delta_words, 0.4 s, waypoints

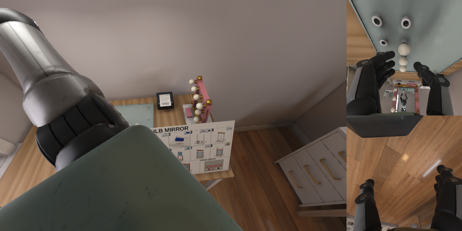R 264 1116 -312, 8 99 -9, 73 1 69, 126, tips 0 -79 143, 23 77 145, 0 78 144, -23 78 145. L -344 678 461, 47 88 1, -6 2 100, 42, tips 0 31 145, 23 -29 147, 0 -29 147, -23 -28 146. Base. Head 49 53. Camera 1527, 0 80 60, 100 0 0

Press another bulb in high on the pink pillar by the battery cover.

R right 0t500499499i500500500m500500500r500500500 L right 1 down 39 near 2 tipnear 1 close 1t500501500i500500500m500499500r500500500 B500500500 E500500
